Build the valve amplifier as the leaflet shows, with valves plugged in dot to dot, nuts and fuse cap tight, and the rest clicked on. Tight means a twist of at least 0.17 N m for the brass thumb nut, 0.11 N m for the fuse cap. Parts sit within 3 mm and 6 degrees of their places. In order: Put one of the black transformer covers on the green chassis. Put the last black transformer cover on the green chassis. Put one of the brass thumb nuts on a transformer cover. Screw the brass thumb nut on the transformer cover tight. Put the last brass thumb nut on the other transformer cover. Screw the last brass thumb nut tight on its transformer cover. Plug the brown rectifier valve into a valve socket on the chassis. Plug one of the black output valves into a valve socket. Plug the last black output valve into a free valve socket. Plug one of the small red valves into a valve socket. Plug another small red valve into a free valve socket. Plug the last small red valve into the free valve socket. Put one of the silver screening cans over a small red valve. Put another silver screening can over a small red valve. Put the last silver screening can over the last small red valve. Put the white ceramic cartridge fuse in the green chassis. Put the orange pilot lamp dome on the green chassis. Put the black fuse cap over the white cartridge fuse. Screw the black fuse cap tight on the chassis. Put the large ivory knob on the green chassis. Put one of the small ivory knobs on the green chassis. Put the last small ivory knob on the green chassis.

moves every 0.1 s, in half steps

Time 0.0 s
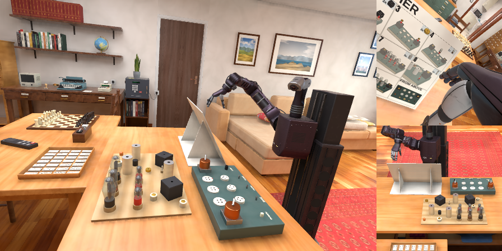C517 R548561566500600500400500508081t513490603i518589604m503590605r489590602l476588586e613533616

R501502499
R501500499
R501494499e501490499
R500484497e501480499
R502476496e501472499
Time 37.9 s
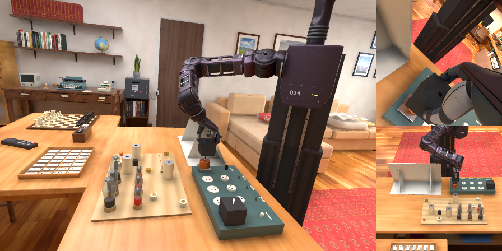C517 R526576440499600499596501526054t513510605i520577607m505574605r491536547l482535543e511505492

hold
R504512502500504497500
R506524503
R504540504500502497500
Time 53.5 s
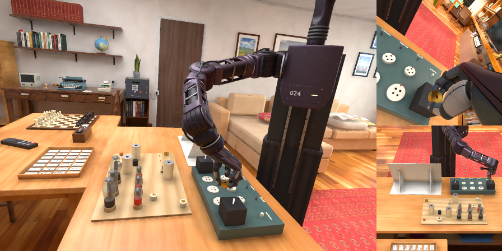C517 R536580374501600500600499509017t513523604i520553605m505553606r491536547l482535543e517510432

R540500481500460500500e542498433
R534500484501468501500m500490496e540496443
R530500488501482501500e531502457
R521502494499494501500e519500474
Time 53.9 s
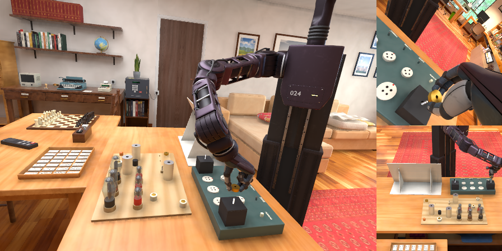C517 R542580371500600501596499527017t513523604i520553605m506553606r491536547l482535543e523509422

R510500499499498501500e512504486
hold
hold
hold
R505510506496500498500
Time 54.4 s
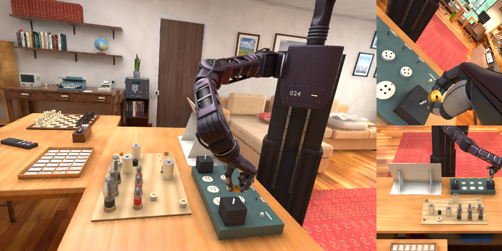C517 R542580370500600500596500528017t513523604i520553605m506553606r491536547l482535543e524508421

R505518509494500497500
R503522509
R503520506499500499500
R506518503
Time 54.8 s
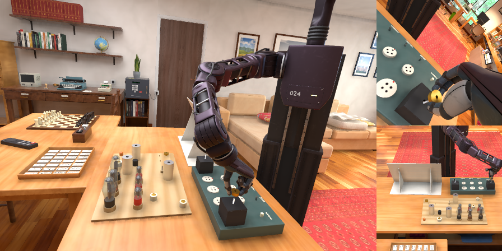C517 R542584371502600497596498528017t513523604i520553605m506553606r491536547l482535543e524511422

R506514503
R506510503499500501500
R505510506
R505508506
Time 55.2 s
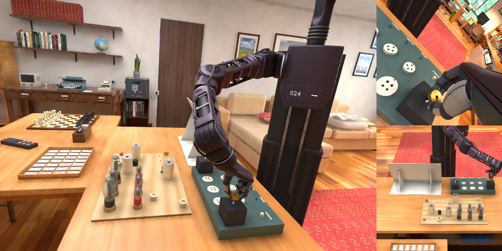C517 R542587371502600497596499528017t513523604i520552605m506552606r491536547l482535543e525512422

hold
Ri499496499m499490495
hold
hold
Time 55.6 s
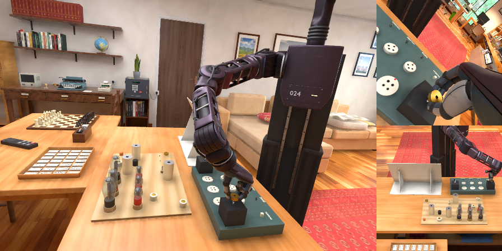C517 R542587371502600497596499528017t513522604i520553605m505552605r491536547l482535543e525513422

hold
hold
Re509524497
R506502503
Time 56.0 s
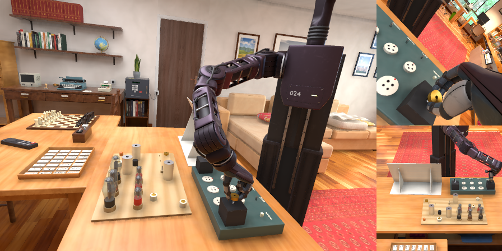C517 R542587371502600497596499528017t514522604i520553605m505552605r491536547l482535543e525514423

R504508504e513530499
R504510504
R505514506
R506510503500514500500
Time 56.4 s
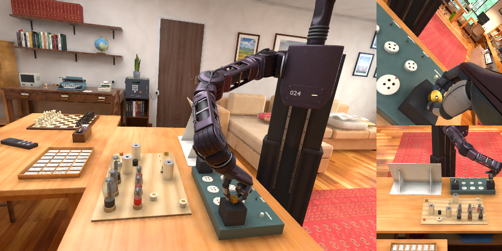C517 R542589371502600497596499528017t514522604i520552605m505552605r491536547l482535543e526517423

R506506503500546500500
R504502504499572501500
R504502504499584501500
R506502503500588500500e464492558
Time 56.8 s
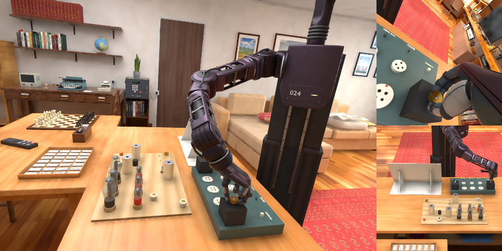C517 R542590371500600496599499487017t513523604i520552605m505552605r491536547l482535543e519517433

R506502503500588500500
R506502503500586500500
R508502503500582500500e481470526
R510502505500574500500e489454500
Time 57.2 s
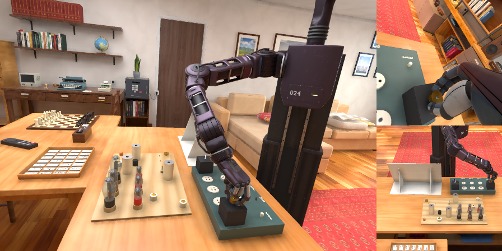C517 R542590371498600497576499434017t512523604i520552605m505552605r491536547l482535543e513511441

R513502505501556499500e496458490
R515502508501542499500e499476493
R518504510501534499500e499498501
R517504509501532501500
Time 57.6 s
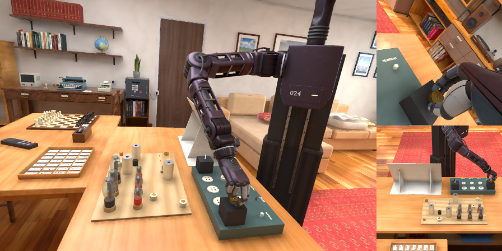C517 R542590370498600498551499414017t512523604i520552605m505552605r491536547l482535543e513504439

R514504509501536501500t504516496
R508506506500552500500
R507504504500572500500
R506502503499584501500
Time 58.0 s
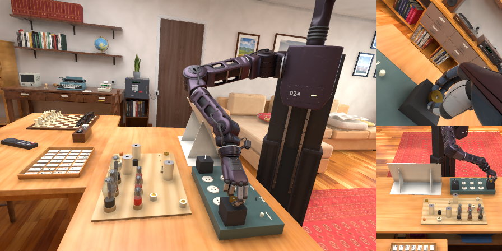C517 R542590370497600498525499403017t513523604i520552605m505553605r491536547l482535543e512516447

R506504503499586501500e517550503
R507504502499586501500
R507504502500586500500
R507502502500584500500
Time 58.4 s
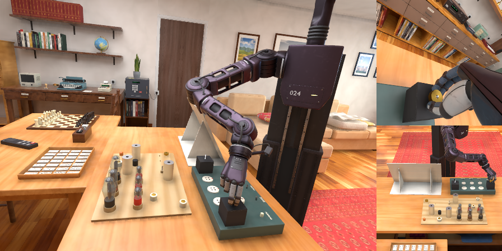C517 R542590371496600500460499408017t514524604i520553605m505553605r491536547l482535543e517526446

R507504502500582500500e525514454
R510504502500570500500t501514496i499495499e514452421
R510504502501560501500e510402400
R506502500503554500500e520396402
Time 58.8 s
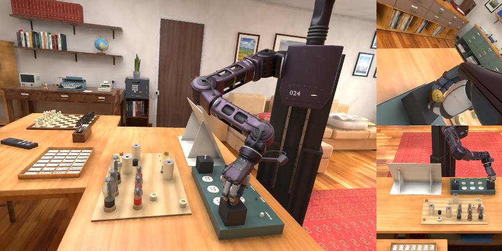C517 R542590371497600501421499438017t512525604i520554605m505554605r491536547l482535543e521520431

R503502503501548499500t502508498i500496499m500493497e523422429
R503500503497532497500t501501500i500499500m500499500e511456468
R503500503496516496500t500498500i500502500m500502500
Rt500497500i500504500m500503500
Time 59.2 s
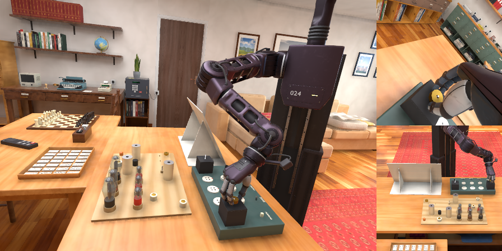C517 R542589370499600500409500458020t512523605i520554606m505556606r491536547l482535543e525510421

Rt500496500i500505500m500504500
hold
Rr500499503l500499503
R503502503500498500500
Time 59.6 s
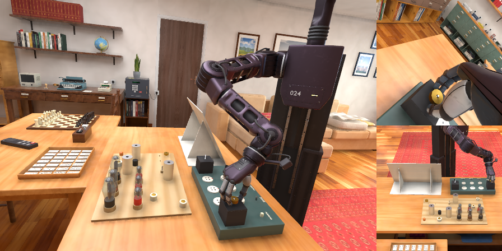C517 R542590371500600500409500459027t512519605i520559606m505559606r491536548l482535544e525510421

R503502503500470500500r500498506l501498503e481486521
R503500503500432500500r500500503l501499504
R504500502500406500500r500500503
R504500502500400500500e451494576
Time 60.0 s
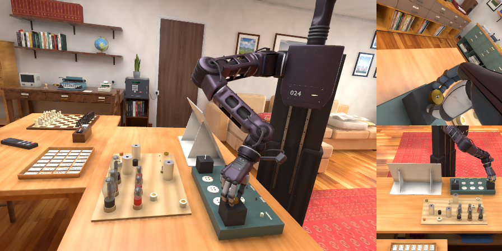C517 R542590370500600500431500428028t512519605i520559606m505560606r491535553l482533548e520506426

R503502503500398500500r500500502l500500502
R503500503500398500500e464492567
R504500502499398499500e479468533
R506500500499402499500r500499501
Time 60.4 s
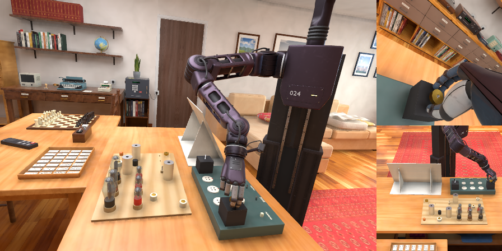C517 R542590371500600501493501400028t512519605i520559606m505560606r491535555l482533550e514504437

R504500502499420499500
R504500502499446499500
R504500502500466500500
R504500502500470500500
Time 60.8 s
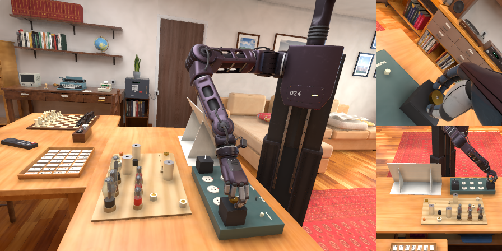C517 R542590371500600500536500407028t512519605i520559606m505560606r491534556l482533550e515496433

R504500502500472500500
R504500502500470500500e515488472
R506502503500464500500e509500483
R504502504501440501500
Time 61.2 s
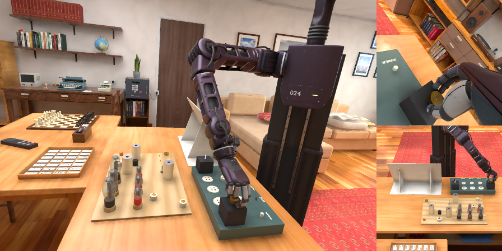C517 R542589370500600499552499415028t512519605i520559606m505560606r491534556l482533550e518493428

R506502503501416501500
R506500500500402500500
R506500503500402500500t500505500i500494500m500494500
R504500504501400501500e520580481
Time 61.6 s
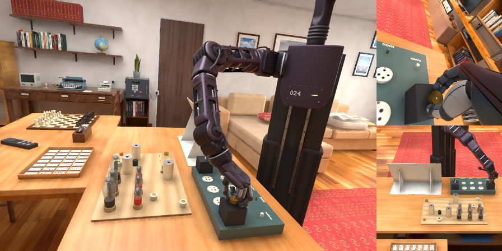C517 R542590370500600499594500465026t512520605i520558606m505558606r491534556l482533550e523496421

R505500506501410501500t500503500i500494500m500494500e514602498
R500502508503446500500t499502499i500494499m500494499
R504500507501480499500i500494499m500494499
Rt500506499i499497499m500496498
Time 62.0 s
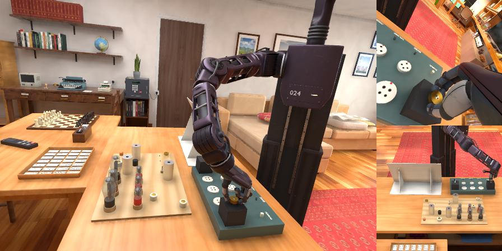C517 R542590371500600500600500507020t513520605i521552606m505552606r491534556l482533550e524507421

R506500503500508500500t501516496i498494498m500494497r500500498l501500498
R503500503500538500500t502525493i498491497m499491496
R504500502500568503500t502525492i498490496m499490495r500500497l501500498
R504500502500584503500t502520494i498491497m500491496l501500498
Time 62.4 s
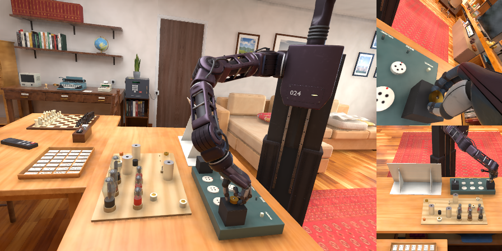C517 R542590371500600500599500484016t513523604i520551605m505552606r491534553l482533548e521506425

R504500502500588500500t502517495i498492497m500491496r500500498
R504500502499590499500t503519494i499491497m500490495r500500498l500500498
R504500502500584500500t503521493i499490497m499488495r500500498l500500498
R504500502500564500500t503522492i498490496r500500498
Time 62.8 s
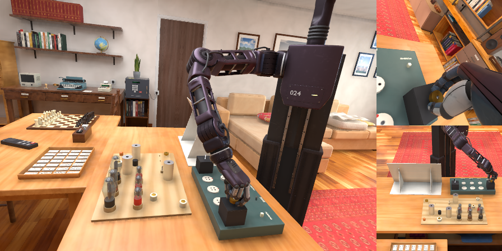C517 R542590371500600500572500431016t512523604i521551605m505553605r492533551l482533546e516499431

R507500502500540500500m499487494r500500498l500501498
R507500502499528501500i498489496r500501498
R506500500499526501500t503518494i499491497m500489495r500501498l500501498
R506498500500526500500t503514496i499492498m501491496
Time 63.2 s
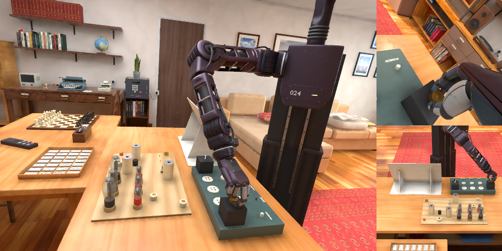C517 R542590371500600500553500415016t513523604i520551605m504553605r492534548l482534544e517494429

R506498500500526500500r500501499l500501499
R506498500500536500500i498492497e500500500
R506500500500560500500r500501499
R506500503501578501500t502518494r500501499
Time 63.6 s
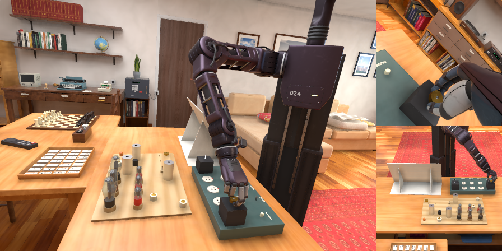C517 R542590370500600500528499404017t513522605i520551605m506552605r492535547l482535543e518492428

R506500503501586501500t502518495e479556539
R506500503500588500500t503519494i498491497m499489496e477582549
R501500504500590500500t504522493m499489495
R503500503500588500500i498490496m499487494
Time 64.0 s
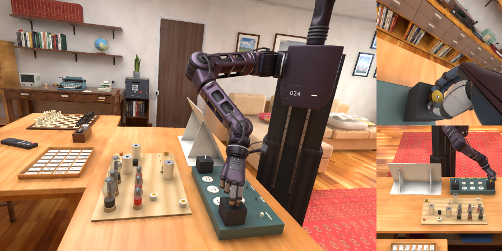C517 R542590370500600500468500405016t513524604i520552605m505553606r492536547l482535543e516504433

R504500502500588500500i498488496
R504500502500588500500e526526464
R506500503499588501500e534512451
R506500503499574501500t501511497i499493498m499492497e532498453
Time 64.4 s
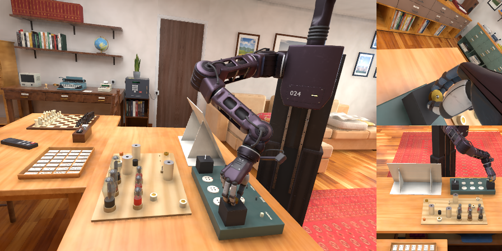C517 R542590370501600500420501440016t514524604i520552606m505553606r492536547l482535543e521510426

R506500503500548500500t500501500i500499500m500499500e521492469
R506500503500522500500t499498500i500502500m500502500
Rt500496500i499503500m500503500
Rt499494500i499506499m500506499r500500501l500500501
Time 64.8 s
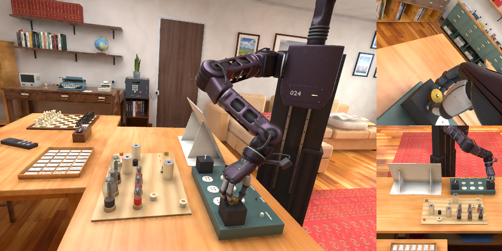C517 R542590371500600500409501459022t514522605i521556606m505556606r492536547l482535543e525509421

R503502500t499496500i499506499r500499503l500499503
Rt499499500m500503499r500498506l501497503
Ri500501500l501499504
Rm500499500r500500503l500500503
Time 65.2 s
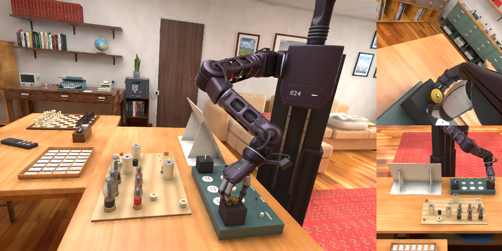C517 R542590371500600500409501459030t513518605i520561605m505561605r492534551l482533546e525509421

Ri500499500r500500503l500500503
R504500499r500500502
Rr500500502
Rl500500501
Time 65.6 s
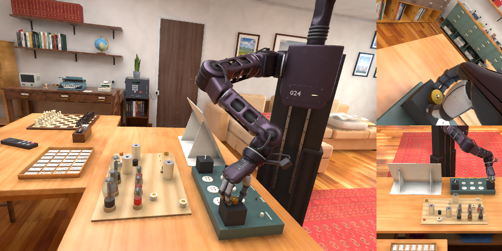C517 R542590370500600500409500459029t513519605i520560605m505560605r492534555l482533549e525509421

hold
hold
R506502503500462500500e480484522
R506502503499424501500
R504500504499402501500e450488569
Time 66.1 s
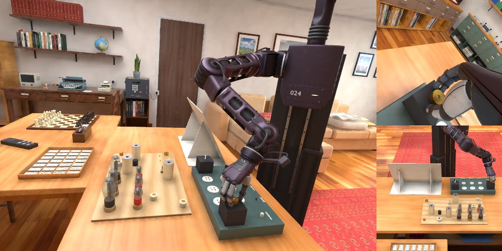C517 R542590370500600500421500438029t513519605i520560605m505560605r492534555l482533550e522507423

R503500506500400500500e450498581
R503500503500400500500e457502579
R503500500499400501500
R504500502499398501500e484456521
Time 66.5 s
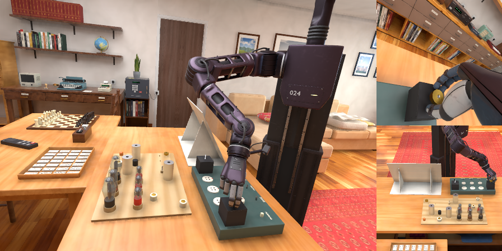C517 R542590371500600500479500402029t513519605i520560605m505560605r492534555l482533550e515506436

R504500502499400499500
R504500502500416497500
R503498500499436499500
R503498500497446500500
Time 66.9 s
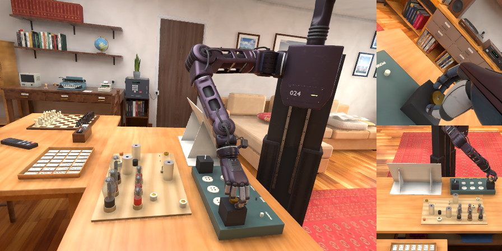C517 R542590370500600499537499407029t513519605i520560605m505560605r492534555l482533550e515496433

R504498502500442500500e524480461
R503500503501424501500
R504502504503408503500
R504502504501402501500
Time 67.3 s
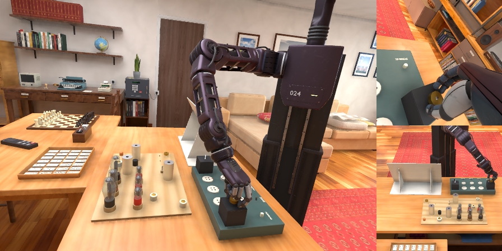C517 R542590370500600499577499437029t513518605i520560605m505560605r492534555l482533550e520494426

R506500503501400499500t500506500i500496500m500495500
R504500504503400500500e519592491
R505500506501412501500t500501500i500496500m500495500
R498502507503450503500t498503499i500496500m500495500
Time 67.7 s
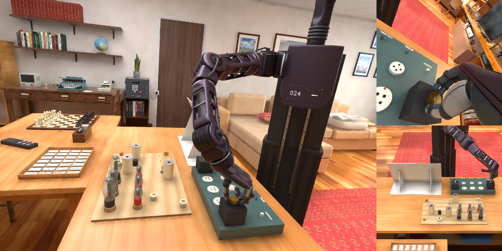C517 R542590371500600500600500499024t514520605i520556605m505555605r492534555l482533550e524505421

R508500503i500496500m500495500
R508500503500498500500i500496500m500500499
R504500504500510500500i500495500m500502500
R503500503500540500500i500495500
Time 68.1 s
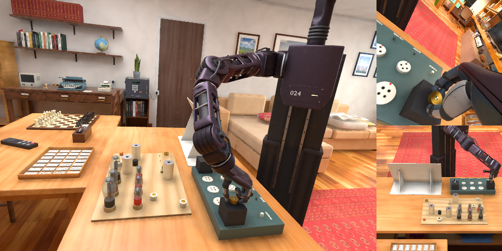C517 R542590371500600500600499505021t512519605i520552605m505554605r492534555l482533550e525506420

R504502502499570501500t501507499i499498499m500497499e465500550
R503500503499586501500t502516496i499495497m500493497r500500498l501500498
R504500502500590500500t503522493i498492496m499490496
R506498500500588500500i498491497m499490496r500500497l501500498
